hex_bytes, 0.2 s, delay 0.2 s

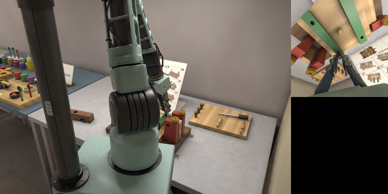R 91 527 928, 26 94 23, -63 -1 78, 16. Base. Camera 1500, 0 45 89, 100 0 0

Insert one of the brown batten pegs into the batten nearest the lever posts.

8147FF82F800800800FFF800800800
